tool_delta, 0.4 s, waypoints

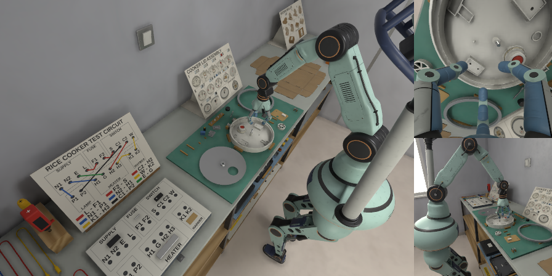R 302 877 935, 0 100 2, -87 -1 49, 58, tips 0 -37 146, 32 19 147, -32 19 147. Base. Camera 967, 3 74 67, 100 -4 0

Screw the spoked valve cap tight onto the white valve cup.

R453439501500501422501t500500500i500500500m500500500 B500500500
